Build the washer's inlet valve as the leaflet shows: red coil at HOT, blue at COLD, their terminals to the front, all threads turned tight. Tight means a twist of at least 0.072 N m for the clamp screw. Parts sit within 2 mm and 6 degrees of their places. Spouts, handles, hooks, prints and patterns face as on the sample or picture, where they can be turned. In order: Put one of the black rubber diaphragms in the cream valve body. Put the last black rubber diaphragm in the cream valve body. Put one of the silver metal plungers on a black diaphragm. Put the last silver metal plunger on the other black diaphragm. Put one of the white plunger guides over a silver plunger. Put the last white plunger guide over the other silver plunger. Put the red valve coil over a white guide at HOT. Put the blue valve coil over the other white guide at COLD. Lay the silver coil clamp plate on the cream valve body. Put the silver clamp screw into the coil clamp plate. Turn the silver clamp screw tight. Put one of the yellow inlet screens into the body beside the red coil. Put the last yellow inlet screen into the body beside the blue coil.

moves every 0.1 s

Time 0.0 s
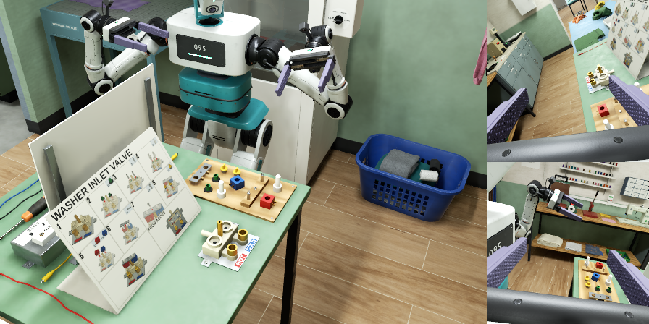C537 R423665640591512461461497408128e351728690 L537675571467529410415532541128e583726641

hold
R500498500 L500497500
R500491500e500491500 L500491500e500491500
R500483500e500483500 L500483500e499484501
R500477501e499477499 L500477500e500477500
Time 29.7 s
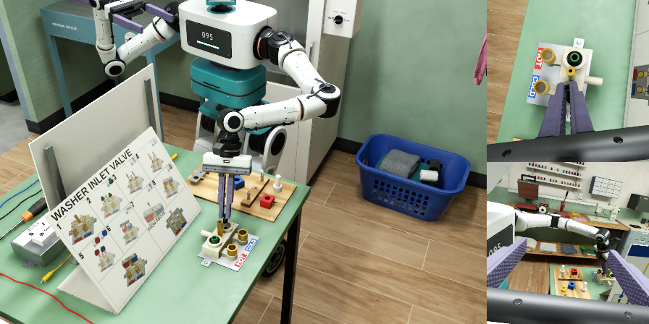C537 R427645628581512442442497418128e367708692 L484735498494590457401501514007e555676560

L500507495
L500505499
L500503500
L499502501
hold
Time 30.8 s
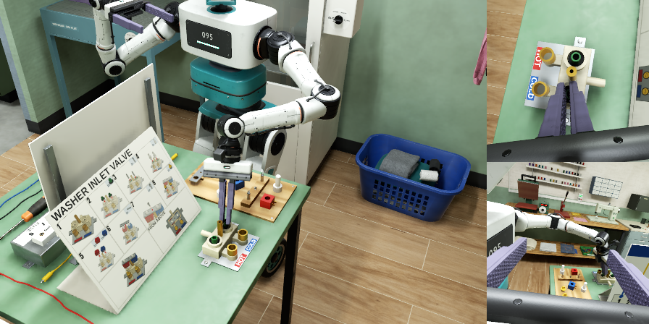C537 R427645628581512442442497418128e367708692 L484739497494590457401500514007e555678561

L500507500
L501509500
L501510500
L501509500
hold
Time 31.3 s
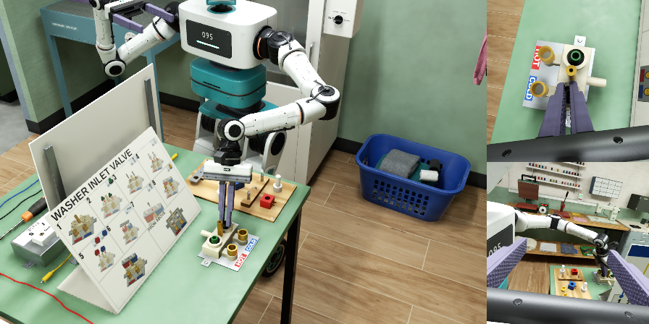C537 R427645629581512442442496418128e367708692 L484741497494590456401500514007e555678561

hold
hold
L501503500
L501501500501500500516
L500500500
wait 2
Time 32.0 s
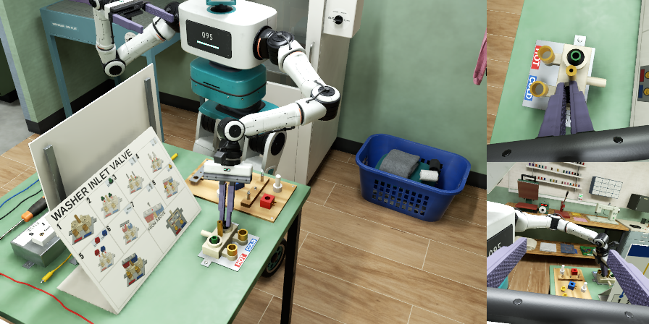C537 R427645628581512442442497418128e367708692 L484741497494590457401500514007e555678561

hold
hold
L500499500
L500496500
L500492500
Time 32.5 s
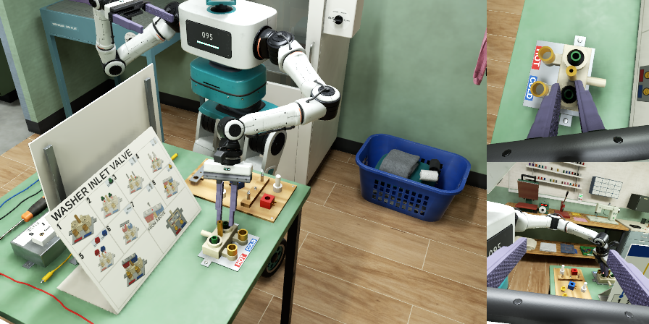C537 R427645628581512442442497418128e367708692 L484740497494590457401500514023e555678561

L500491500
L500492500
L500495500
L500498500
hold
hold
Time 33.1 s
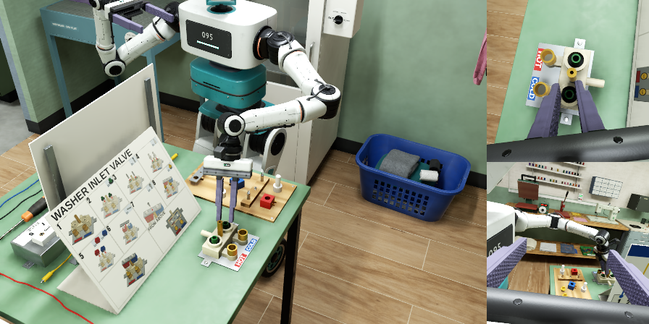C537 R427645628581512442442497418128e367708692 L484737497494590457401500514023e555677561

L502499505500501500505
L506497512499502500500
L511496523499502500500
L514496533498503500500
L517497539498504501500
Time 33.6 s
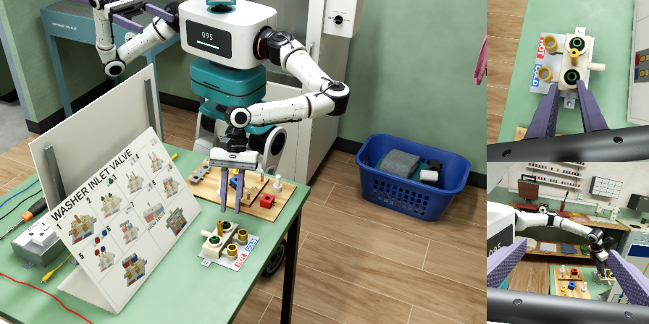C537 R427645628581512442442497418128e367708692 L488735507492589455402500518028e564676564

L519498542498505501500
L519498542498505500500
L518498541498504500500
L515500535499503500500
L512504527500503500500
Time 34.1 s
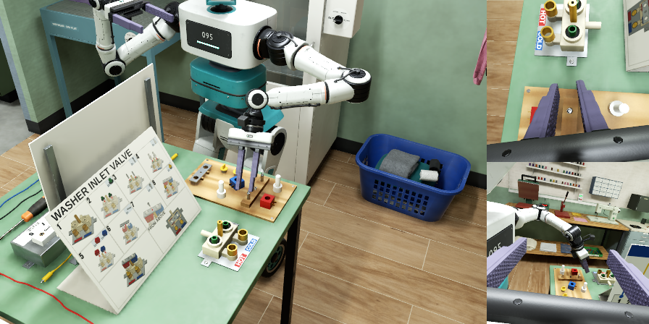C537 R427645628581512442442497418128e367708692 L498734529487587452403500525028e580671575

L507506515500502500500
L503506506
hold
hold
hold
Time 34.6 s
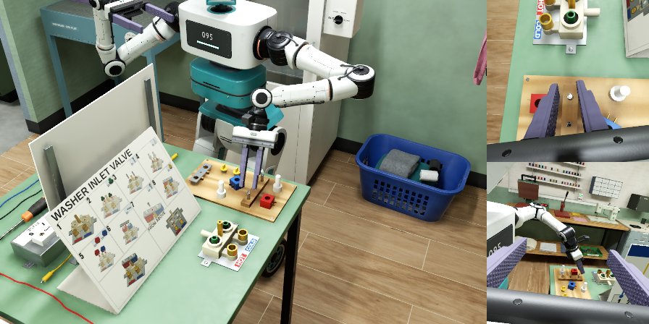C537 R427645628581512442442497418128e367708692 L500736533487587452404500527028e583670578

L500503500
L500507500
L500513500499500500500
L500517500
L500516500
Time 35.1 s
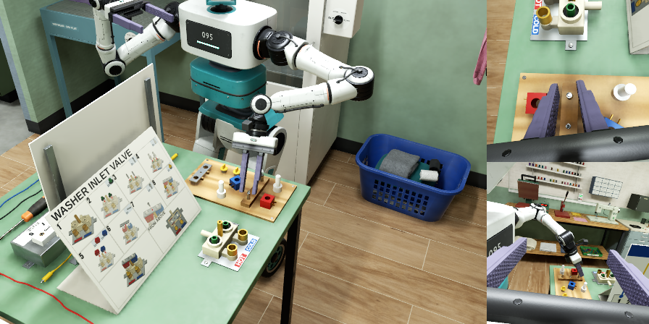C537 R427645628581512442442497418128e367708692 L500742533487586451404501527028e582671578

L500514500
L500510500
L500506501
L500502500
hold
L500500500500500500479
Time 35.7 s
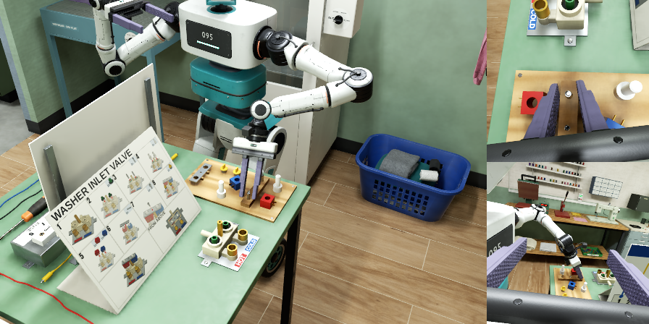C537 R427645628581512442442497418128e367708692 L500746533487586451404500527028e582672577

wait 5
L500500500500500500497
hold
hold
L500498500
L500494500
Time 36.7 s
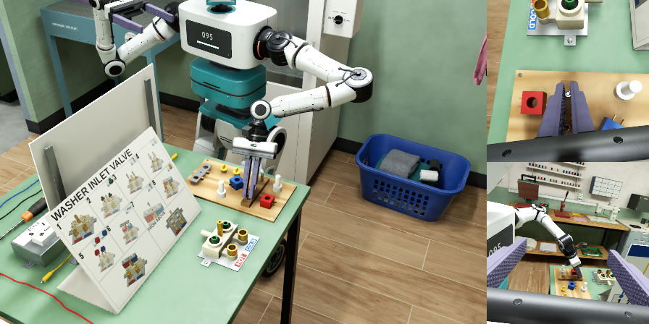C537 R427645628581512442442497418128e367708692 L500746533487586451404500527008e582672577

L500487500
L499480499
L497475494
L493472486
L487476473500501500500
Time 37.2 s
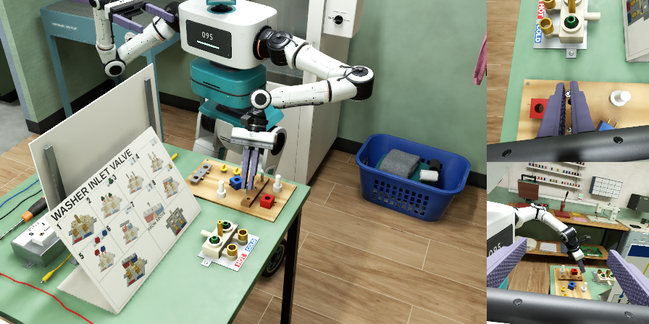C537 R427645628581512442442496418128e367708692 L498734530486586451404500527008e581671577

L482481462500502500500e481501483
L479485455
L478487452500501500500
L477488452500502500500
L477488452
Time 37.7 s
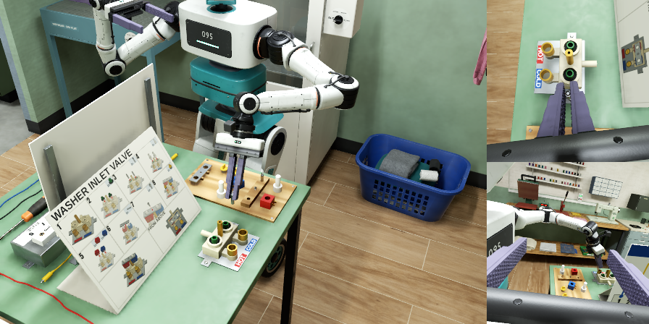C537 R427645628581512442442497418128e367708692 L487726506485587453405500530008e567673566

L477488453499501501500
L478490454499502501500
L483501462
L488512473
L494521485
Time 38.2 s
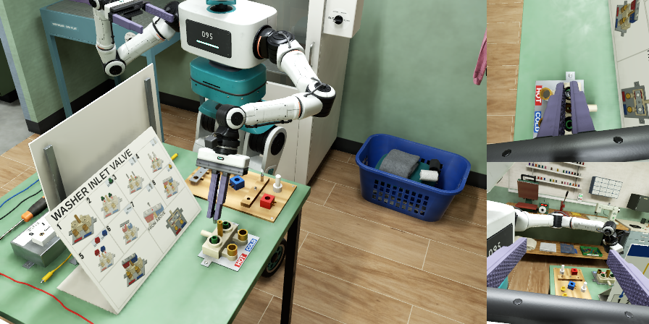C537 R427645628581512442442497418128e367708692 L477724484483587453405499532008e549675558

L498524494
L500519499499500500500
L501512500
L501506500
L500503500
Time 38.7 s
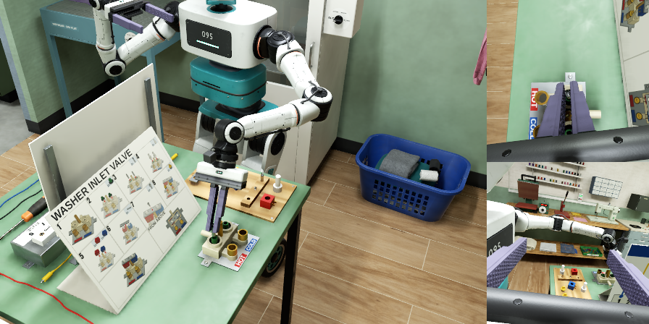C537 R427645628581512442442497418128e367708692 L476733483483586452405500532008e549678559

L500501500
hold
hold
L501502500
L501505500
L501509500
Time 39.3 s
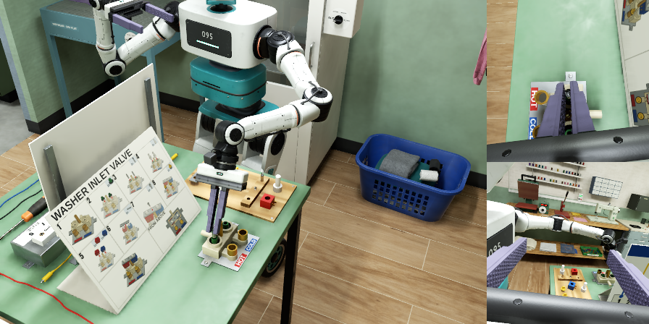C537 R427645628581512442442497418128e367708692 L476734483483586452405500532008e549679559

L501511500
L500510500
L500508500
hold
hold
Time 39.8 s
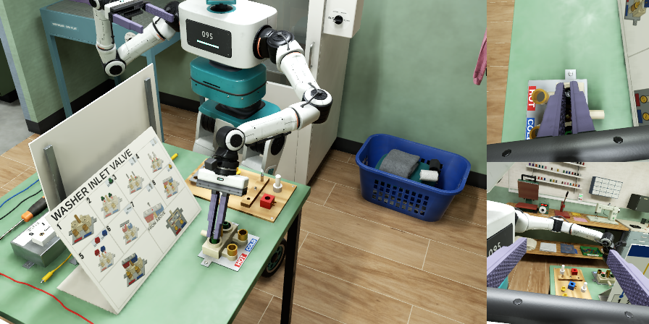C537 R427645628581512442442496418128e367708692 L477738483483586452405500532008e549680559

hold
L500501500
L500500500500500500509
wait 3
L500498500
L500493500
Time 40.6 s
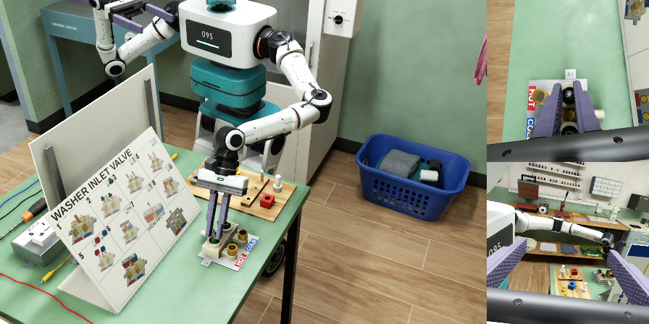C537 R427645628581512442442497418128e367708692 L477738483483586452405500532017e549680559

L500486500500501500510
L501477503e504487499
L503472508501503499500e507486500
L508477520501507499500
L514489532501512500500
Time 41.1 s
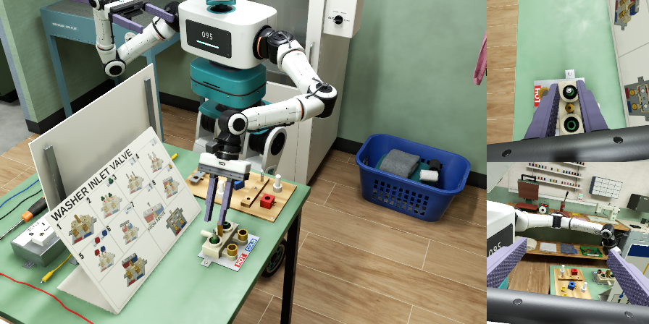C537 R427645628581512442442497418128e367708692 L478727487481587454407500538027e554675560

L519499541501515500500
L522504548501517500500
L522506551501519500500
L522507551502519499500
L522508551502519499500
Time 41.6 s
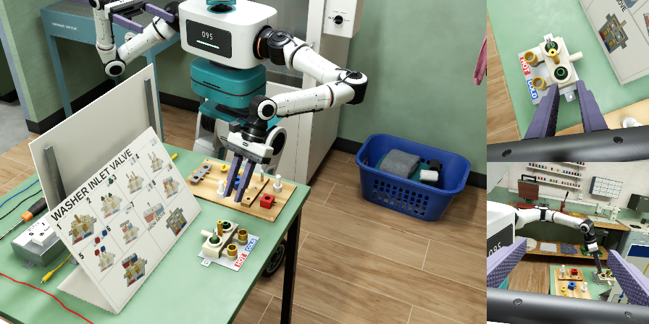C537 R427645628581512442442497418128e367708692 L490728513468587462424500565027e578671573

L522508552502519499500
L523507552502519499500
L523507552502519499500
L523508552501518499500
L523507550501518500500e522483541
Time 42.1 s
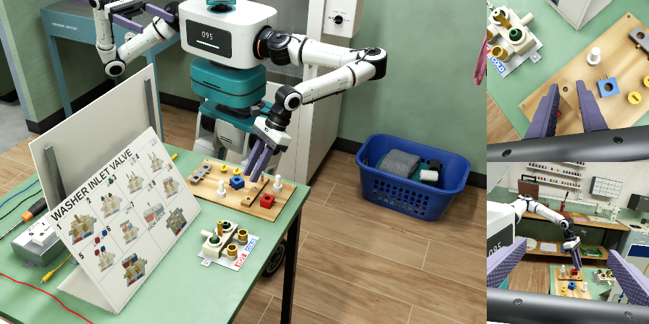C537 R427645628581512442442497418128e367708692 L502732541459588476451501587027e595660594

L520508543502516500500
L515509534501513499500
L509509521501508499500
L504507509
hold
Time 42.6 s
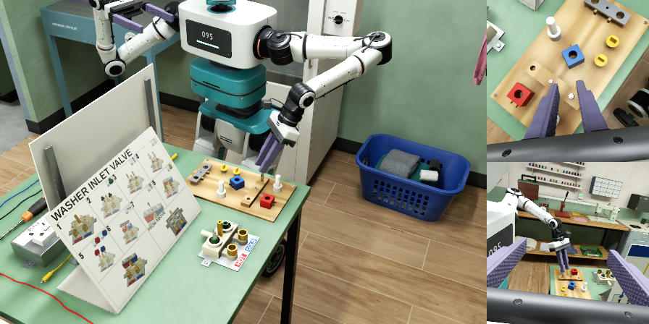C537 R427645628581512442442497418128e367708692 L509736557456589486469500595027e600655606

hold
hold
L500503500
L500507500
L500513500
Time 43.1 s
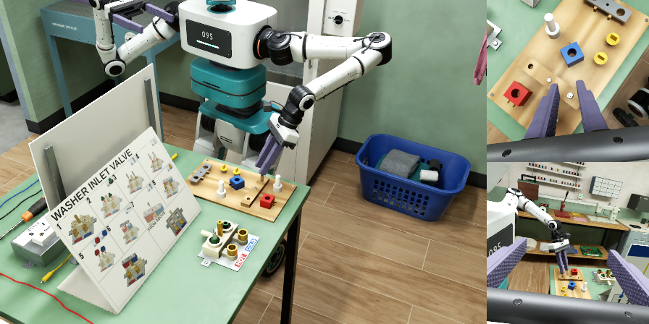C537 R427645628581512442442497418128e367708692 L509738557456589486469500595027e599655605

L500517500
L500517500
L500515500
L500510500
L500505500
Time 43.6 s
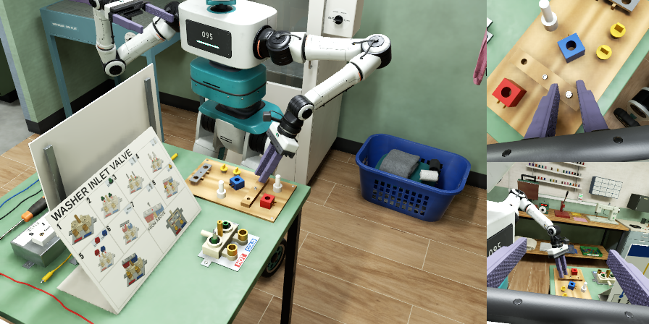C537 R427645628581512442442497418128e367708692 L509746557456589486469500595027e598656602

L500502500
hold
hold
L500500500500500500480
hold
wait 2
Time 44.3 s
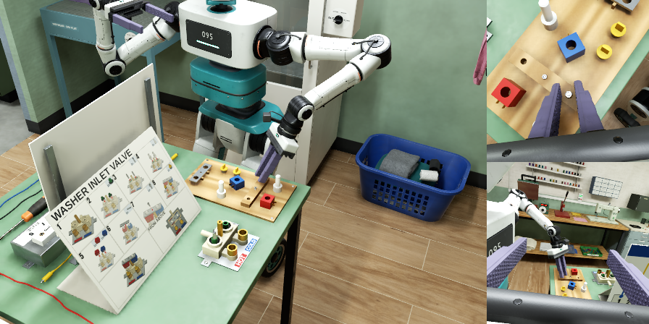C537 R427645628581512442442497418128e367708692 L509746557456589486469500595011e598656602

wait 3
L500500500500500500497
hold
hold
L500498500
L500494500
L500488500
L500482499
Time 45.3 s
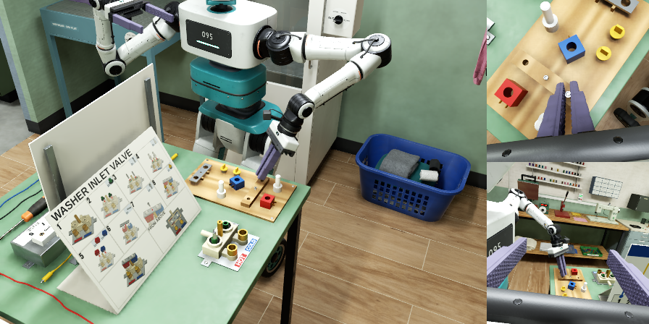C537 R427645628581512442442497418128e367708692 L509743557456589486469500595008e599656603

L498477495500498500500
L494475488500496500500
L489481476500491500500
L483488463500487500500
L479493455500484500500
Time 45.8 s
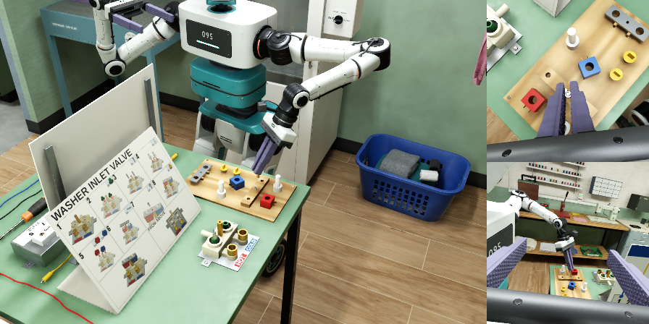C537 R427645628581512442442496418128e367708692 L505733547458589480457500590008e596658597

L478497452500482500500
L479498451500482500500
L479498451499482500500
L478497451499482500500
L478497451499482500500e464515467
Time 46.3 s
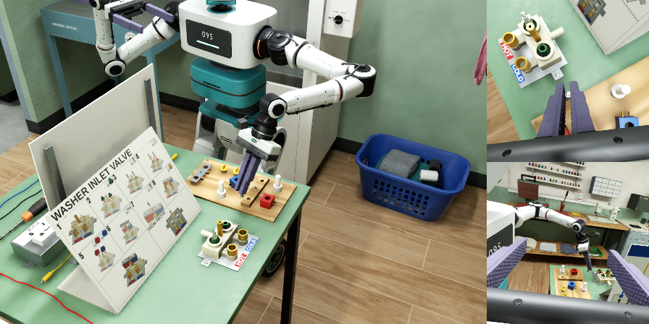C537 R427645628581512442442497418128e367708692 L493731520467589468429499571008e581670576

L479498452499482500500e463511471
L481498455499483499500e460509473
L485502465499486499500
L489504475499490500500
L495505486
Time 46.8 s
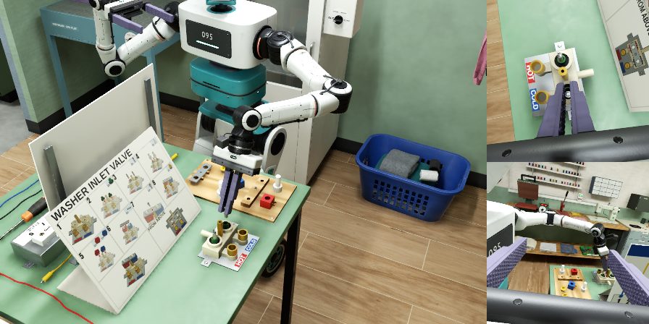C537 R427645628581512442442497418128e367708692 L483731499478589461412499548008e562675564

L499505495499499500500
L501505499
L500503500
hold
hold
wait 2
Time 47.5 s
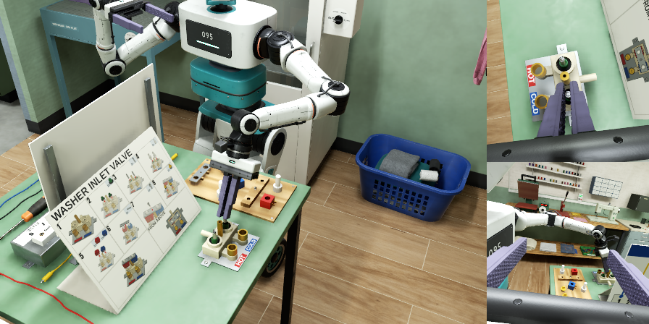C537 R427645628581512442442497418128e367708692 L483733497478589460412500547008e562676563

L501502501
L502504501
L502506500
L501506500
L500508500
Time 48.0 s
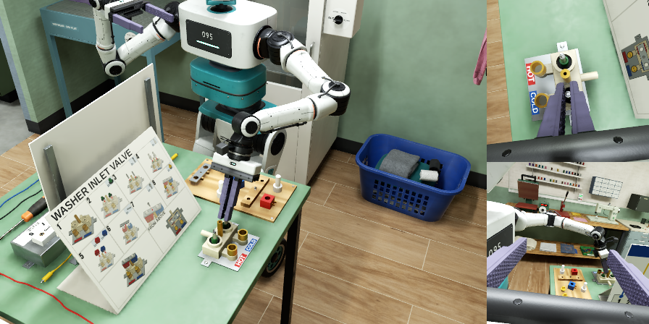C537 R427645628581512442442497418128e367708692 L483735497478589460412500548008e562676564

L500511500
L500509500
L500505500
L500503500
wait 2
L500502500
L500501500500500500509
hold
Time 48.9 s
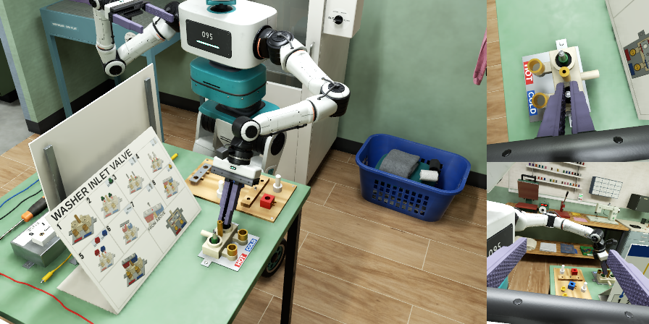C537 R427645628581512442442497418128e367708692 L483738497478589460412500547008e562677564

hold
hold
hold
hold
L500498500
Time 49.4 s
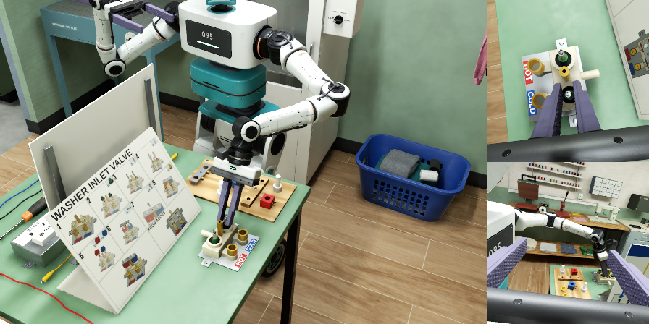C537 R427645628581512442442497418128e367708692 L483739497478589460412500547017e562677564

L500493500
L500487500500500500518
L500479501
L499473504
L498476513
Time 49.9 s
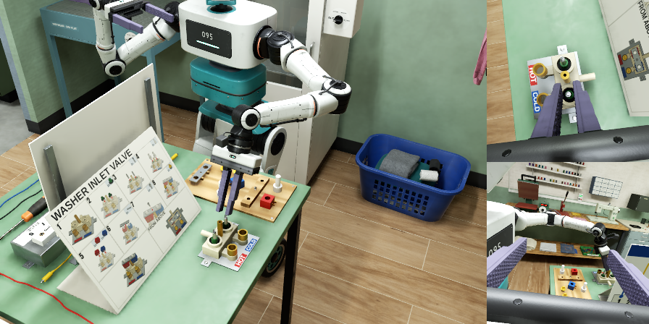C537 R427645628581512442442497418128e367708692 L483728499478589460412500547028e563675564

L497486524
L496495534499500501500
L495502542498500501500
L495506546
L495507546499500501500
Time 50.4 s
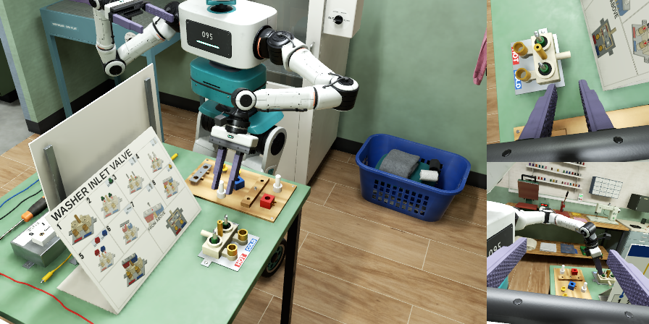C537 R427645628581512442442497418128e367708692 L481727520477587457412500547035e568674567

L494507545
L494506544
L496507537499500500500
L497509528
L498508516
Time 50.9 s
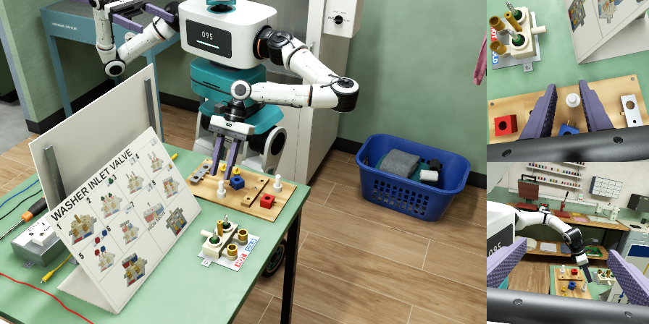C537 R427645628581512442442497418128e367708692 L478731540476586455412500547035e569676568

L499506506
hold
hold
hold
L500504499
L500509500
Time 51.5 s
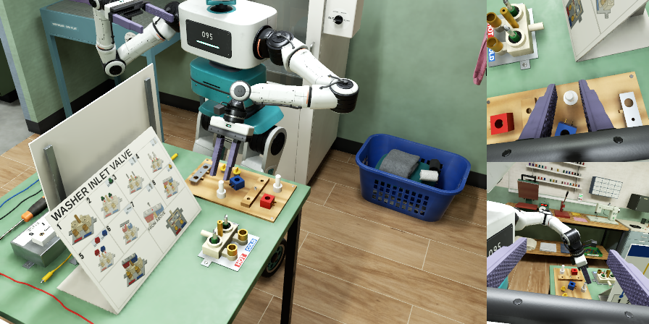C537 R427645628581512442442497418128e367708692 L478733541476586456412500547035e569676568

L500516500500500501500
L500521500e503503502
L501522500e500503501
L500519500e499503500
L500513500
